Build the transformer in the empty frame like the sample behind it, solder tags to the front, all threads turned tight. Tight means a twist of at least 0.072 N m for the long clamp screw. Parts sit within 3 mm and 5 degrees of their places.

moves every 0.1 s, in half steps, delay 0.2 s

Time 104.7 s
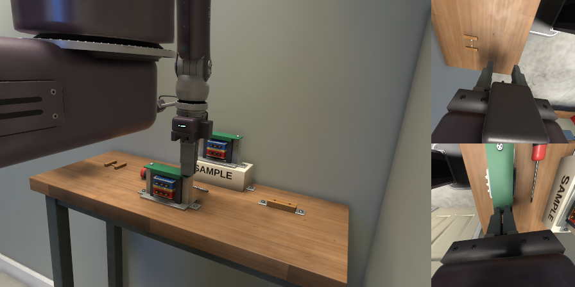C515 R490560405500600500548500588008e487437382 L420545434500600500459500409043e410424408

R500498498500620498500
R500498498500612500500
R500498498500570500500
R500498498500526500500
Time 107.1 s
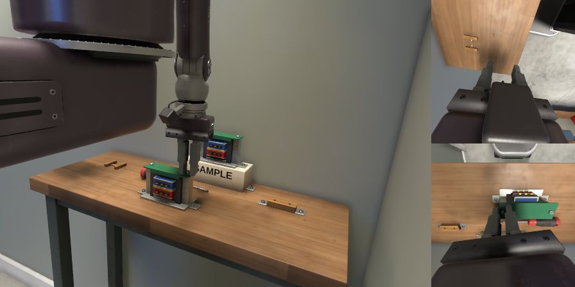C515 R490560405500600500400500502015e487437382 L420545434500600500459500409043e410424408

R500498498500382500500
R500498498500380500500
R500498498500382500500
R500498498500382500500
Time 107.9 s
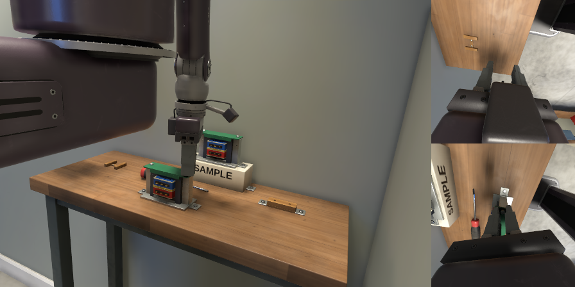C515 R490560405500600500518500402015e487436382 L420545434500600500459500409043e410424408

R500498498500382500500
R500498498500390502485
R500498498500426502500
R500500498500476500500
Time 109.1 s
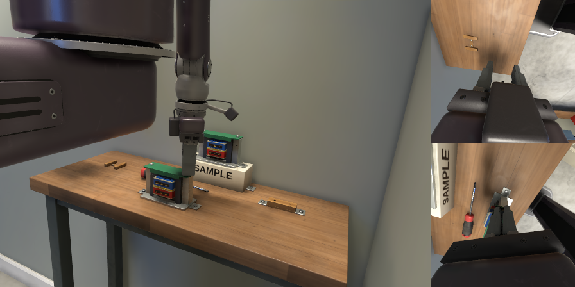C515 R490560405500600500494500400008e487436382 L419545434500600500459500409043e410424408

R500500496500620500500
R500500496500620500500
R500500496500620500500
R500500496498620500500
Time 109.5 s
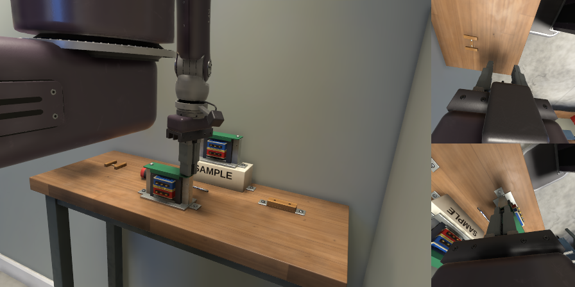C515 R490560405500600501418500442008e487436382 L420545434500600500459500409043e410424408

R500500496498620500500
R500500496500620500500
R500500496500620500500
R500500496500620500500
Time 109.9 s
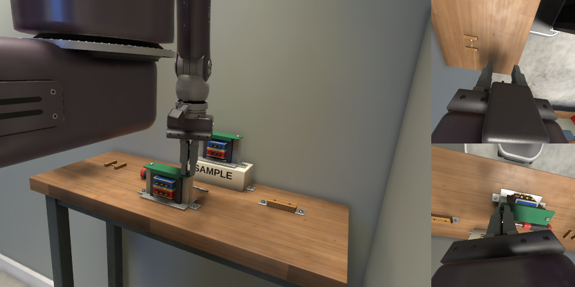C515 R490560405500600500404500528008e487436382 L420545434500600500459500409043e410424408

R500500496500620500500
R500500496500620500500
R500500496500622500500
R500500496500620500500
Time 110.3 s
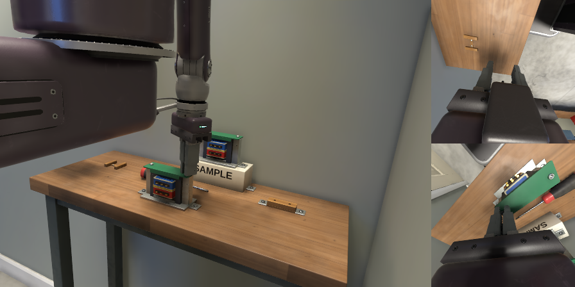C515 R490560405500600500462500592008e487436382 L420545434500600500459500409043e410424408

R500500496500620500500
R500500496500620500500
R500500496500620500500
R500498496498620500500
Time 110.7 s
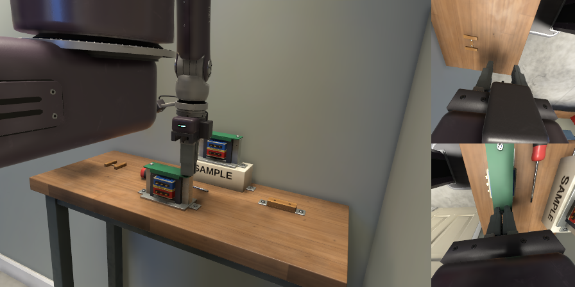C515 R490560405500600500548500587008e487436382 L420545434500600500459500409043e410424408

R500500498498620500500
R500500498500612498500
R500500498500572498500
hold
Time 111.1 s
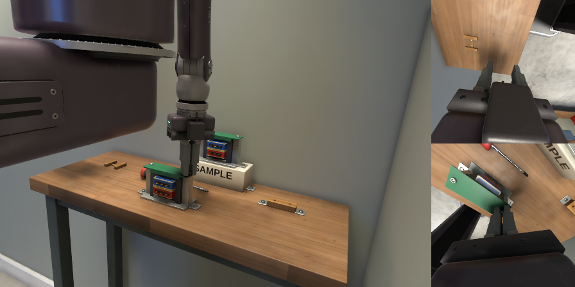C515 R490560405500600500598500519008e487437382 L420545434500600500459500409043e410424408

R500498498500504500500
hold
hold
R500498498500496500510
R500498498500484500507
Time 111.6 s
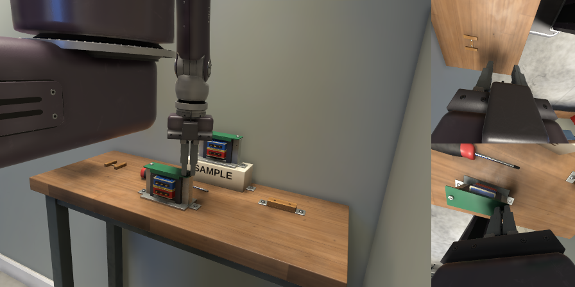C515 R490560405500600500600500507008e487437382 L420545434500600500459500409043e410424408

R500498498500444500500
R500498498500406502500
R500500498500388502500
R500500498500382500500
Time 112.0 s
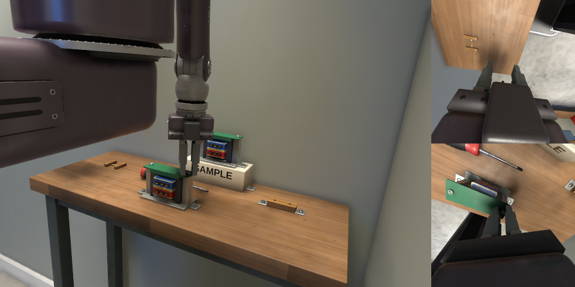C515 R490560405500600500594500535015e487437382 L420545434500600500459500409043e410424408

R500498498500382500500
R500498498500382502500
R500498498500382502500
R500498498500382500500
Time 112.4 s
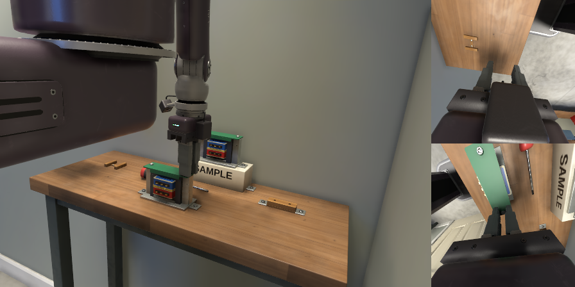C515 R490560405500600500533500594015e487437383 L420545434500600500459500409043e410424408

R500498498500384500500
R500498498500384502500
R500500498500382502500
R500500496500382500500
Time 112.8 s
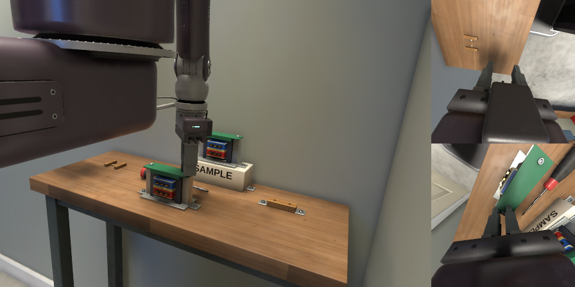C515 R490560405500600500449500586015e487436383 L420545434500600500459500409043e410424408

R500498496500382500500
R500498498500382500500
R500498498500382500500
R500498498500384500500
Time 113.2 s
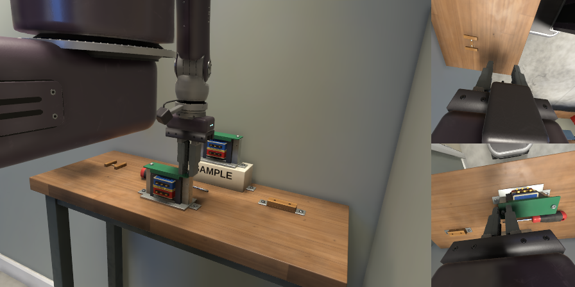C515 R490560405500600500401500515015e487436383 L420545434500600500459500409043e410424408

R500498498500382500500
R500498498500382500500
R500498498500382500500
R500498498500382500500
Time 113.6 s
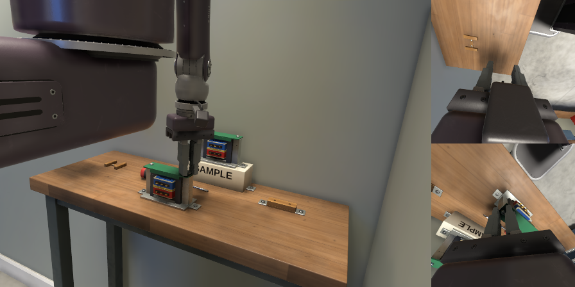C515 R490560405500600500425500434015e487436383 L420545434500600500459500409043e410424408

R500500498500384500500
R500500498500384500500
R500498498500382502500
R500498498500382502500
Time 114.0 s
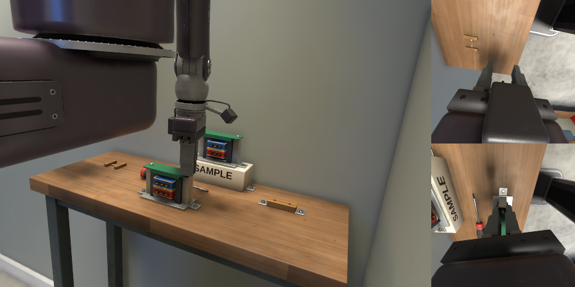C515 R490560405500600500502500400015e487436383 L420545434500600500459500409043e410424408

R502498498500382500500
R502498498500390500485
R500498498500428500500
R500498498500476500500
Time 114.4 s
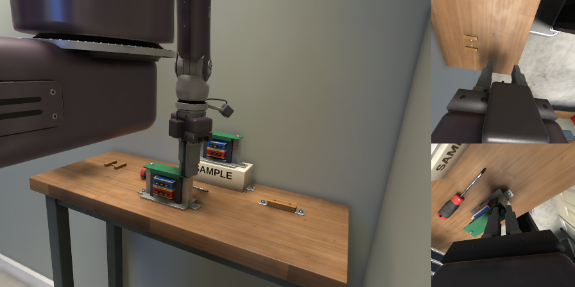C515 R490560405500600500578500438012e487436383 L420545434500600500459500409043e410424408

R500498498500540500500
R500498498500592500500
R500498498500614500500
R500498498500618498500
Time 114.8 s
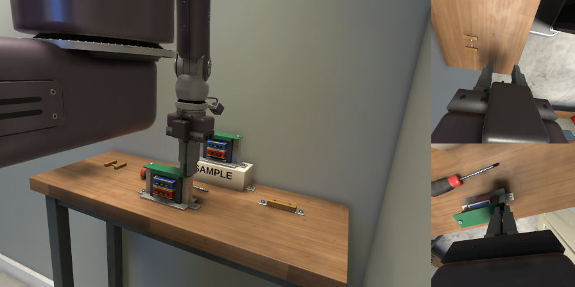C515 R490560405500600500578500437008e487436383 L420545434500600500459500409043e410424408

R500498496500620498500
R500498496500620500500
R500498496500620500500
R500498496500618498500
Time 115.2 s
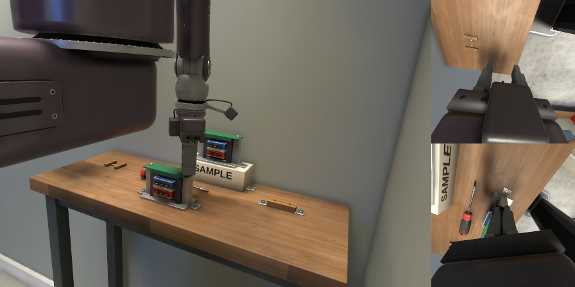C515 R490560405500600500500500400008e487436383 L420545434500600500459500409043e410424408

R500498496500618498500
R500498496500618500500
R500498496500618500500
R500498496500620500500
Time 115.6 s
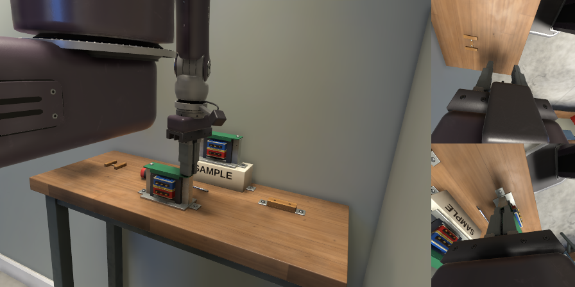C515 R490560405500600500423500436008e487436383 L419545434500600500459500409043e410424408

R500498496500620500500
R500498496500618500500
R500498496500618500500
R500498496500620500500
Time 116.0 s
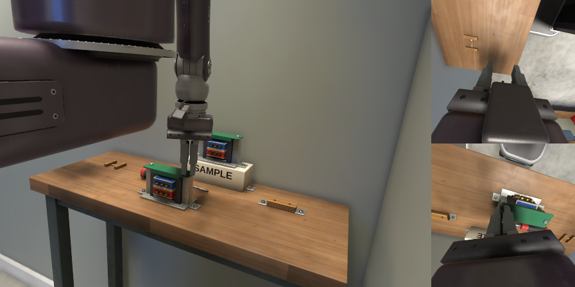C515 R490560405500600500402500520008e487436382 L420545434500600500459500409043e410424408

R500498496500620500500
R500498496500618500500
R500498496500618500500
R500498496500620500500
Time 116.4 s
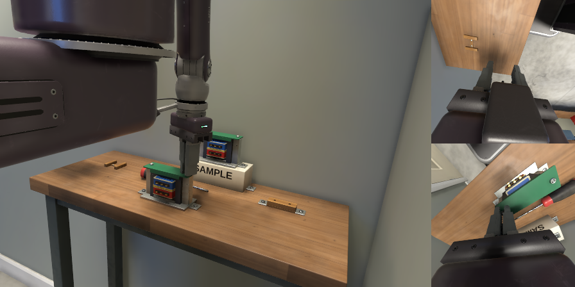C515 R490560405500600500454500589008e487436382 L420545434500600500459500409043e410424408

R500498496500618500500
R500498496500618498500
R500498496500618498500
R500498496500620500500
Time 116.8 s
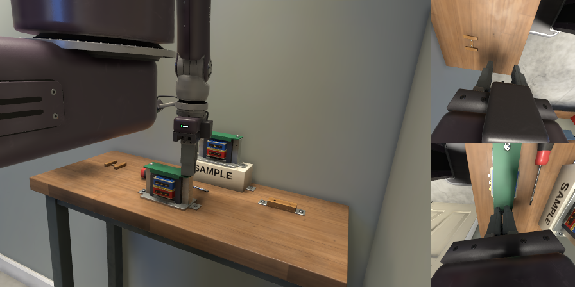C515 R490560405500600500539500592008e487436382 L420545434500600500459500409043e410424408

R500498496500620500500
R500498498500610500500
R500500498500570500500
hold
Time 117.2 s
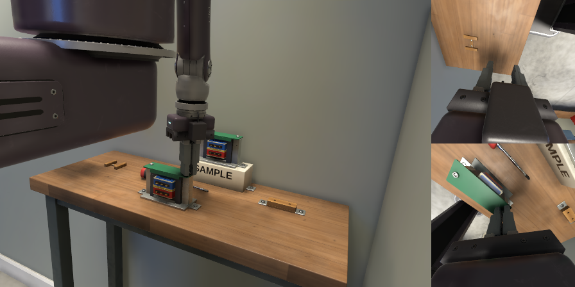C515 R490560405500600500596500528008e487437382 L420545434500600500459500409043e410424408

R500500498500504500500
hold
hold
R500500498500500500515
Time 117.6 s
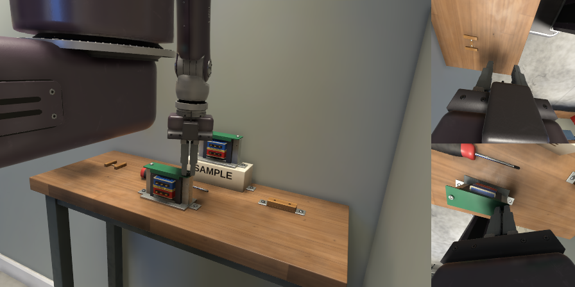C515 R490560405500600500600500507008e487437382 L420545434500600500459500409043e410424408

hold
hold
R500498498
hold
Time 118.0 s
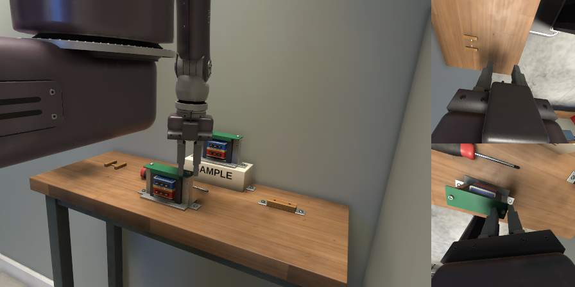C515 R490560405500600500600500507023e487437382 L420545434500600500459500409043e410424408

hold
R507492493500500500540 L510504499
R517484489500500500540 L522510500
R531480483500500500540 L536516501500498500500
R542478477500500500540 L548520504
R558476469500500500532 L563526505500496500500
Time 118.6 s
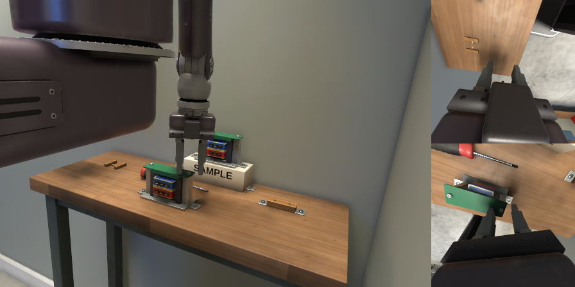C515 R493558404500600500600500507063e490434380 L423547434499600500459500409043e414426409

R569474464 L573532506
R579476458 L579536508
R585480455 L581536510502496498500
R587482455 L581536508
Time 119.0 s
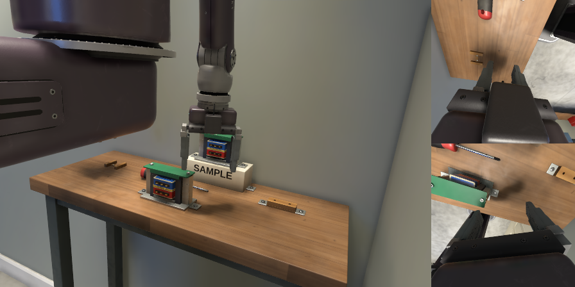C515 R506553398499600500600501507094e500429374 L437554436499600500461499408043e424434411

R585482455 L579536508500496498500
R583482455 L567530507
R579484458 L553522506502498498500
R569486464 L536516503502498498500
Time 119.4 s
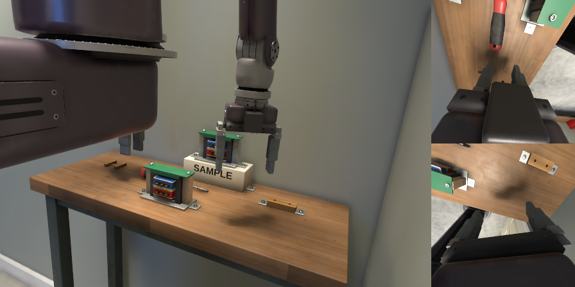C515 R525549388499600500600501507094e512427365 L454562438499600499463499407043e434445411

R556488469 L524510502
R540490479 L512506501
R527492486
R511494491
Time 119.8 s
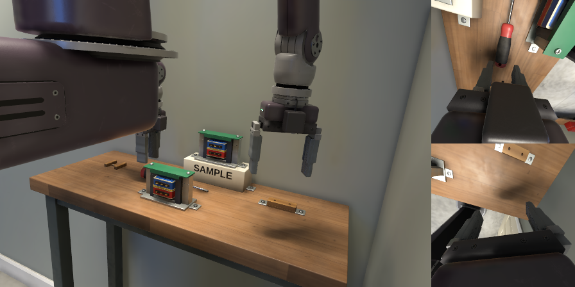C515 R539547381499600500600501507094e519426359 L462565439499600500464500407043e438449411

hold
R498498500
hold
hold
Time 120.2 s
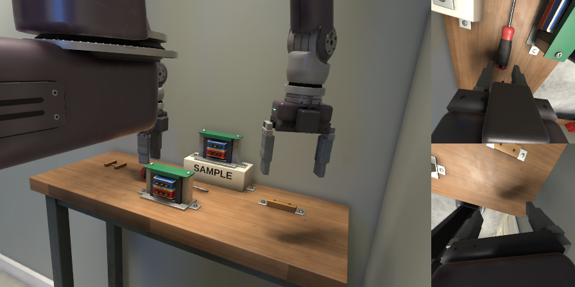C515 R541546380500600500600500507094e520426359 L462565439500600500464500407043e438449411

hold
hold
hold
R496496500
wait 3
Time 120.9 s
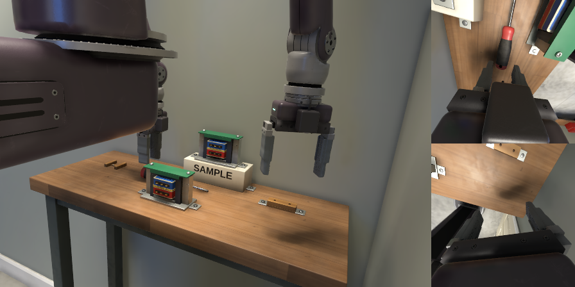C515 R541546380500600500600500507094e520426359 L462565439500600500464500407043e438449411

L498516500
L500534502
L498546502
L498550500
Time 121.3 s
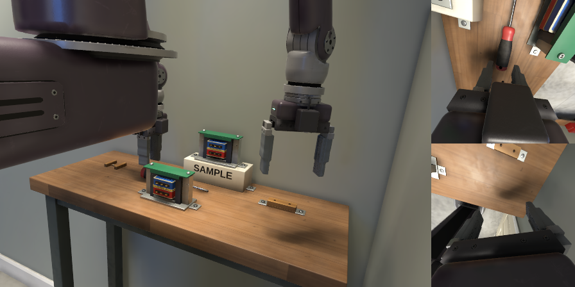C515 R541546380500600500600500507094e520426359 L462569439500600500464500407043e438452412

L498542498
L498530498
L498514498
L498502498500500500460
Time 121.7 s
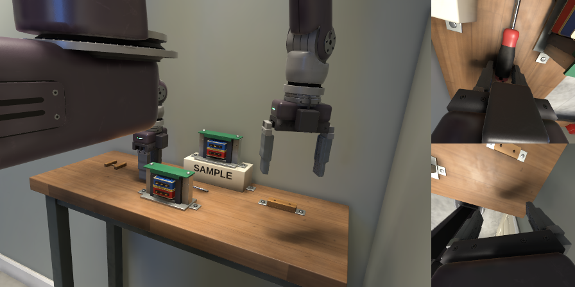C515 R541546380500600500600500507094e520426359 L462578439500600500464500407043e440461413

L498498498500500500460
L498498500500500500460
hold
hold
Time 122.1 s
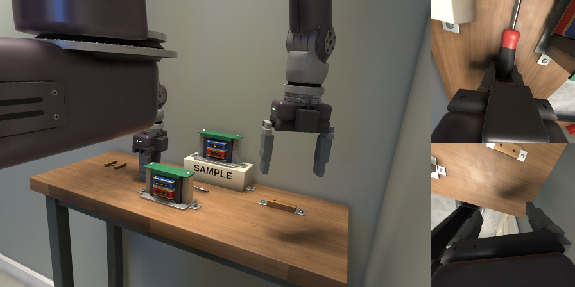C515 R541546380500600500600500507094e520426359 L462579439499600500464500407032e440461413

hold
L498494498
L496490498
L486484503502502502500
L475478510502502504500
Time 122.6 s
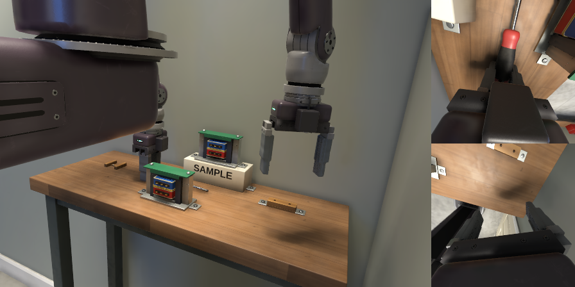C515 R541546380500600500600500507094e520426359 L462578439499600500464500407032e440460413

L459470517500500506500
L444464523501500510500
L424462528501502514500
L414462531501502516500
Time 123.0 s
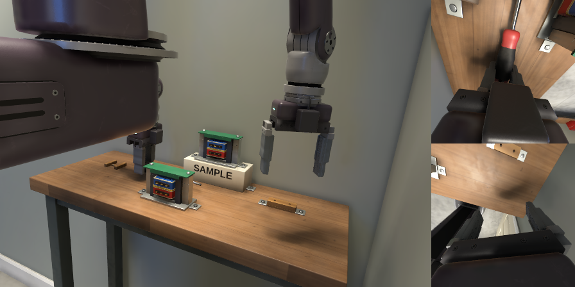C515 R541546380500600500600500507094e520426359 L454572443495600501463499407032e436455415

L409462519501502518500
R498498498 L412464503504502520500
L424468482503502518500
L439476463501502518500
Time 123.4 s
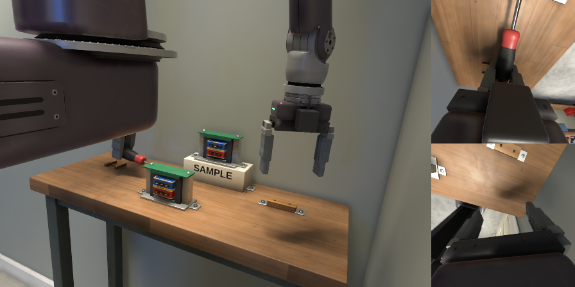C515 R541546380500600500600500507094e520426359 L435565447483598503462496408032e428447417

L458484451501502516500
L474492448501502512500
L486496455501502508500
L493500466500500506500
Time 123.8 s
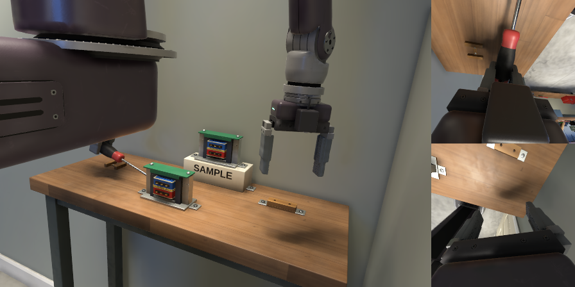C515 R541546380500600500600500507094e520426359 L426561438472596505461493408032e427443412

L496500480
L499500492498500500500
hold
hold
